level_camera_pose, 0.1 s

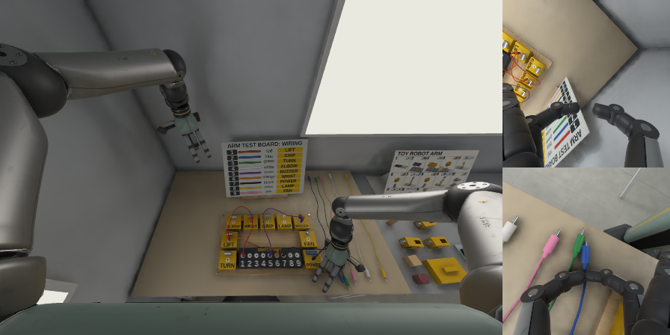R 348 797 127, 11 88 -46, -86 -15 -49, 0, tips 0 -10 129, 23 103 129, 0 5 132, -23 103 129. L -239 463 524, 1 100 0, -57 0 82, 16, tips 0 18 129, 23 -103 129, 0 -16 131, -23 -103 129. Base. Head 0 49. Camera 803, 0 75 66, 100 0 0
R587699282511588454414485451000t500500500i500500500m500500500r500500500 L440616381501600500443500582016t500500500i500500500m500500500r500500500 B500500500 E500500

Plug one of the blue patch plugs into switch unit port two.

R587695282511588454414485451000t500505500m500494499 Lt500501500 E501500
